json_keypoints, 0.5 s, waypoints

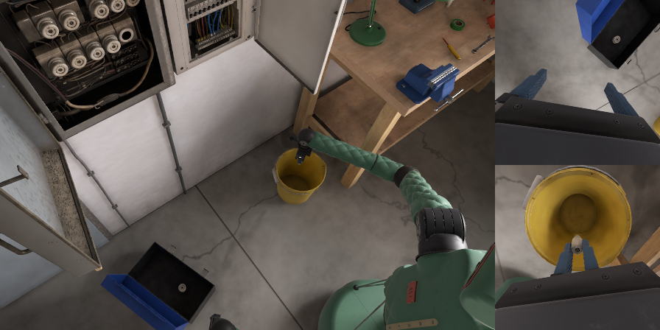R 467 -787 352, -3 3 -100, -25 -97 -2, 19. L 777 134 443, 26 0 -96, 0 -100 0, 110. Camera 672 235 2042, 4 -49 -87, -99 -15 4
{"right": {"points": [470.9, -790.5, 471.6, 472.0, -768.0, 352.1, 462.2, -806.1, 351.3]}, "left": {"points": [745.0, 134.3, 558.6, 776.7, 69.3, 442.8, 776.7, 199.3, 442.9]}}

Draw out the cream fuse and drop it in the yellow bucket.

{"right": {"points": [473.6, -787.8, 385.0, 474.0, -771.0, 265.3, 466.7, -799.6, 264.8]}, "left": {"points": [745.8, 134.3, 558.9, 776.6, 69.5, 442.8, 776.7, 199.5, 443.1]}}
